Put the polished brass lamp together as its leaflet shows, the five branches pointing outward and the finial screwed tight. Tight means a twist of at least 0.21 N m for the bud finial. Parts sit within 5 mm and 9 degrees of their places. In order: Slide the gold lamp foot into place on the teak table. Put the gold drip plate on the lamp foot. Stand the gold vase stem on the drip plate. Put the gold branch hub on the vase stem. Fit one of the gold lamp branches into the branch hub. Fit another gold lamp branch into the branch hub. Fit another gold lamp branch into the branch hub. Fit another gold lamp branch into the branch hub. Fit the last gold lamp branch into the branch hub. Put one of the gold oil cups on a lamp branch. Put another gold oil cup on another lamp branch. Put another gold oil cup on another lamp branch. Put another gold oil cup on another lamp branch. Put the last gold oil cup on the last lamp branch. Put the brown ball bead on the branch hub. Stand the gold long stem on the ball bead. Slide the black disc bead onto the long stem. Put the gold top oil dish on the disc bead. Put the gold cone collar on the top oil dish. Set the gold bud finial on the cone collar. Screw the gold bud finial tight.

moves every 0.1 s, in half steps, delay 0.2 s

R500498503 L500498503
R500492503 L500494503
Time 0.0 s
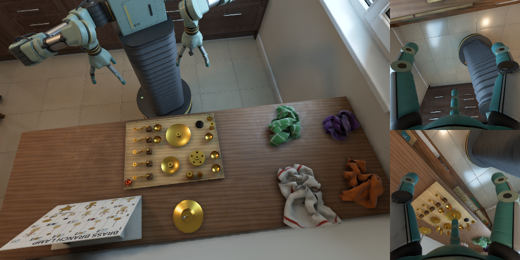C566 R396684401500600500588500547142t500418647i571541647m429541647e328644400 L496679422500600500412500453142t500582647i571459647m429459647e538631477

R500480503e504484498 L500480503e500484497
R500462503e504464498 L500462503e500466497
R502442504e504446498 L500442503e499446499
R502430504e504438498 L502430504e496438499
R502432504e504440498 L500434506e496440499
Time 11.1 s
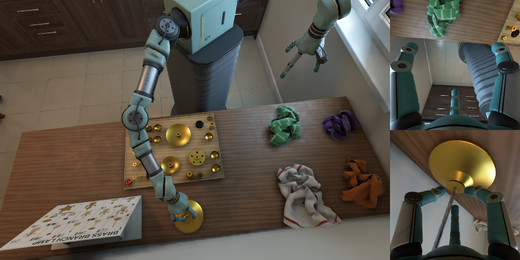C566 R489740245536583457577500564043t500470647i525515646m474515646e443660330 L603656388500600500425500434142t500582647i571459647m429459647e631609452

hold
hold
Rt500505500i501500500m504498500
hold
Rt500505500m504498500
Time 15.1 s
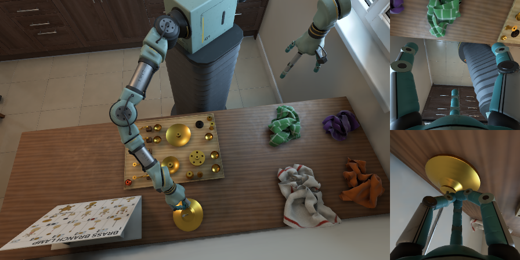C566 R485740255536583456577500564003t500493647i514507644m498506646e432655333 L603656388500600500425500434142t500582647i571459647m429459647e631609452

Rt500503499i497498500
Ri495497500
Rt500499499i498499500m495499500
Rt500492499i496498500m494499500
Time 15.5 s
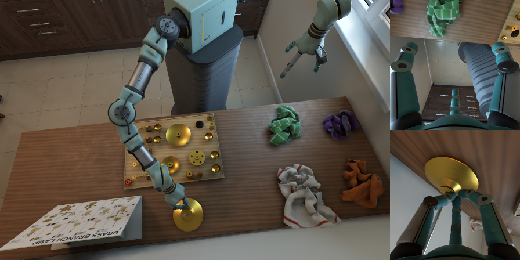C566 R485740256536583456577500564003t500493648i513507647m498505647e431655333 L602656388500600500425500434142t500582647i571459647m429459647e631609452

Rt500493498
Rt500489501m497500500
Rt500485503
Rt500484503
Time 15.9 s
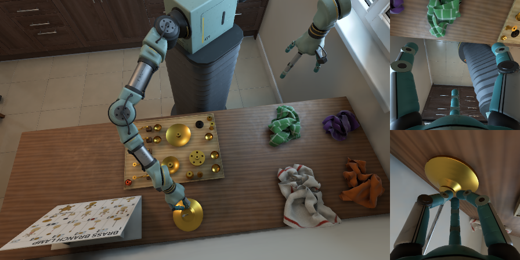C566 R485740255536583457577500564008t500484647i509505647m492504647e432655333 L602656388500600500425500434142t500582647i571459647m429459647e631609452

Rt500485501
Rt500485500
Rt500485500
Rt500484499
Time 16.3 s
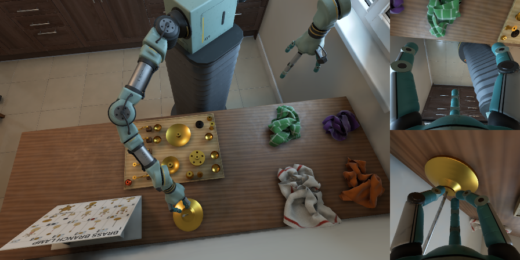C566 R485740256536583457577500564021t500465649i509505647m492505647e431655333 L602656388500600500425500434142t500582647i571459647m429459647e631609452

Rt500484498
Rt500485498
Rt500489498
hold
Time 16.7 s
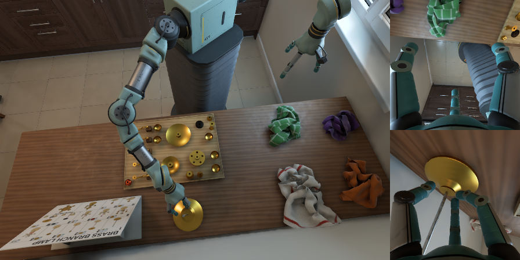C566 R485740256536583457577500564034t500444648i509505647m492505647e431655333 L602656388500600500425500434142t500582647i571459647m429459647e631609452

hold
R503496503499504499500
R509496502500510497500
R514494502498516496500
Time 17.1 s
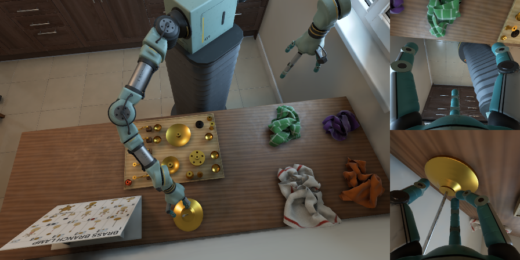C566 R485740255536583456577500563038t500438647i509505647m492505647e431655333 L602656388500600500425500434142t500582647i571459647m429459647e631609452

R518494501500524494500
R523496499500532492500
R528496499499536489500
R529496494498538487500
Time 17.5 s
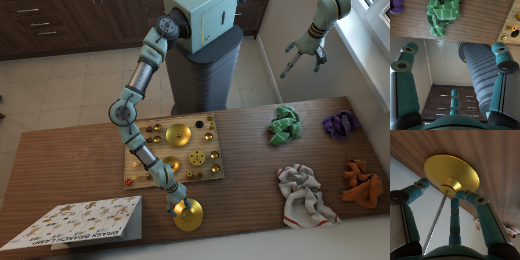C566 R488740255533582452584498554038t500438647i509505647m492505647e433655333 L602656388500600500425500434142t500582647i571459647m429459647e631609452

R531494490497536489500
R529498480497528492500
R530500470498520493500
R525504463
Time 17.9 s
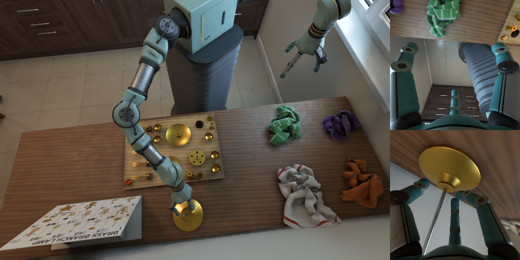C566 R492740253528579446593493537038t500438647i509505647m492505647e436657332 L602656388500600500425500434142t500582647i571459647m429459647e631609452

R524508462
R517514472
R508518485
R498516496
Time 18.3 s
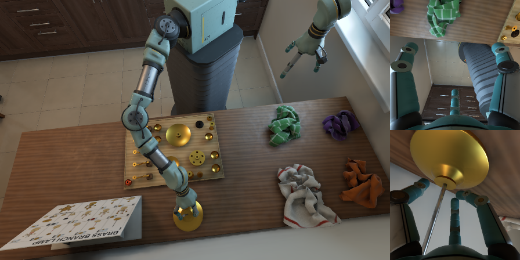C566 R496742246527579444594491533038t500438647i509505647m492505647e444660330 L603656388500600500425500434142t500582647i571459647m429459647e631609452

R493508499
R492502500
hold
hold
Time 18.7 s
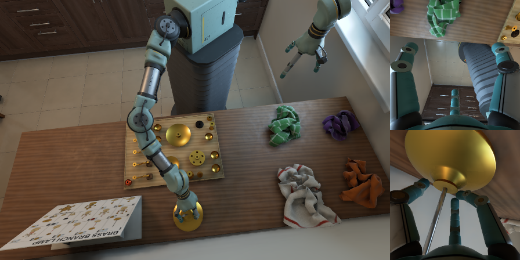C566 R496744245527579444594491532038t500438647i509505647m492505647e446662330 L602656388500600500425500434142t500582647i571459647m429459647e631609452

hold
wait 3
R499496507
hold
hold
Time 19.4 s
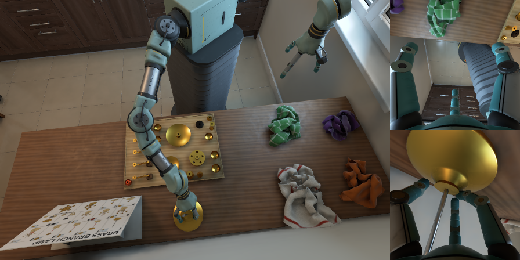C566 R495744245527579444594491533038t500438647i509505647m492505647e446662330 L602656388500600500425500434142t500582647i571459647m429459647e631609452

hold
Rt500509500i496498500m504498500
Ri495497500
Rt500508500m504498500
Rt500505500i496498499
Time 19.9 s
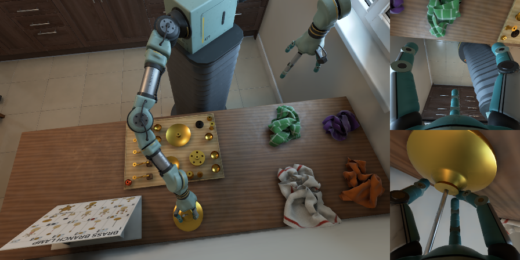C566 R495744245527579444594491532033t500443647i508505647m493504647e446662330 L602656388500600500425500434142t500582647i571459647m429459647e631609452

Rt500505500m503499499
Rt500505500
Rt500505500
Rt500501500
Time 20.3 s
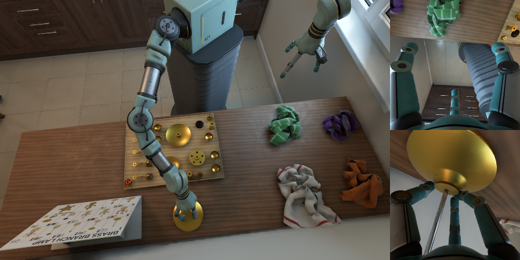C566 R495744245527579444594491532027t500450647i507503648m493503648e446662330 L602656388500600500425500434142t500582647i571459647m429459647e631609452

R499494507t500506499i489494494m511495494
R498494514t500511498i484491490m516492490
R494494522t500511498i484491489m516492489
R491494527t500512498i483491488m517493489
R492494533t500514497i481489485m518495488e485490502
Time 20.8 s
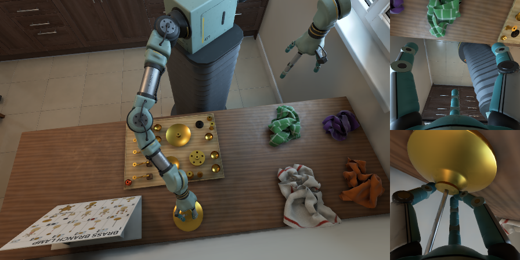C566 R495744245527579444594491533023t500453646i505502647m495499646e445662330 L602656388500600500425500434142t500582647i571459647m429459647e631609452

R491498537t500517496i483487485m518496488
R495500538t500517497i484487486m517499490
R496504534t500514498i489489490m506503499
R499506531t500512497i487490490m504504502
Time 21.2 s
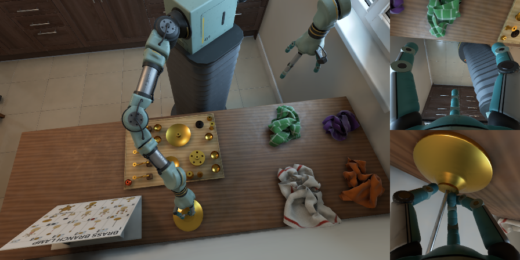C566 R493743249526578443594492533025t500462645i494500641m512487632e440660331 L602656388500600500425500434142t500582647i571459647m429459647e631608452

R500506530t500512497i486490489m504504502
R504504525t500507499i489492492m502506503
R507500519t500501500i495495496m496509507
Rt500496501i500498500m491512510
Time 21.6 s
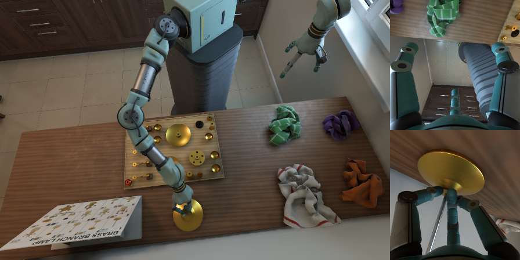C566 R490744252525579444594492532027t500466644i492497641m516484631e437659332 L602656388500600500425500434142t500582647i571459647m429459647e631609452

Rt500495501i501498500m491512510
Rt500498500i500496498m493510508
Rt500501500i500495497m493509506
Rt500502500i498493496m495507505
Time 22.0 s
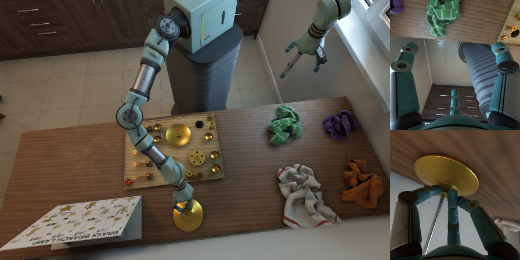C566 R492744254526579444594492532025t500462645i494502644m512489636e437660332 L603656388500600500425500434142t500582647i571459647m429459647e631609452

Rt500503500i497493495m496507504
Rt500506499i496492494m497506503
Rt500506499i495491494m498506503
Rt500506499i494491494m499505503
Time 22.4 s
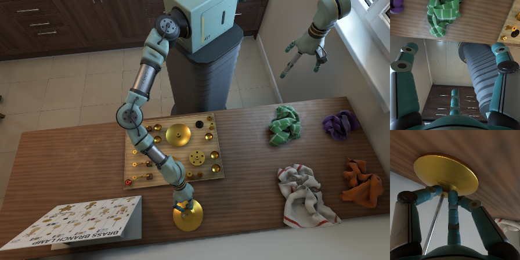C566 R492744254526579444594491532022t500464645i494502643m511489635e437660332 L602656388500600500425500434142t500582647i571459647m429459647e631608452

Rt500506498i490489492m503503502
Rt500506498i489488491m503503501
Rt500506498i488489490m504503500
Rt500507498i488489489m504504499
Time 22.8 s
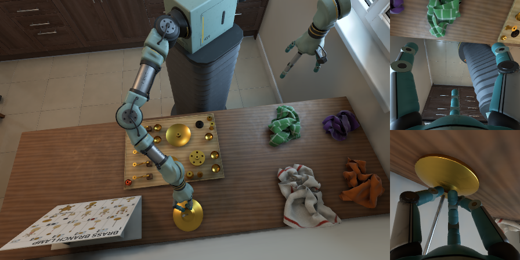C566 R491744254526579444594491532022t500468645i493501643m512487635e437660332 L602656388500600500425500434142t500582647i571459647m429459647e631609452

Rt500507498i488490489m504504499
Rt500508498i488490488m504504499
Ri487490487m504504499
Rt500508497i487489487m504504499
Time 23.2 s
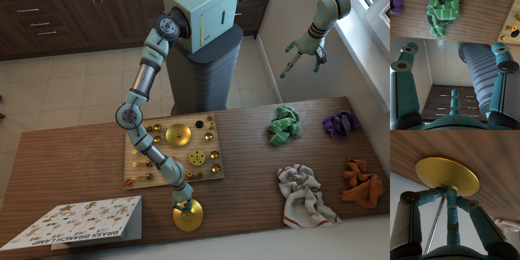C566 R491744254526579444594491532024t500470644i492498642m515485632e436660332 L602656388500600500425500434142t500582647i571459647m429459647e631609452

Rt500508497i487489487m504505500
Rt500509497i488490488
Ri489490488m502506502
Rt500509497i489490488m502506502
